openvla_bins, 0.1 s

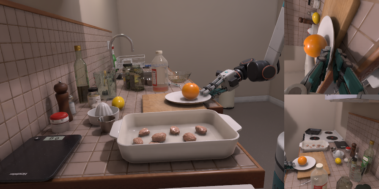R 296 -4 938, -86 49 -16, 42 84 34, 15. Camera 291, -7 -97 -25

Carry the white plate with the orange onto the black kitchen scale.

128 128 128 128 128 128 38
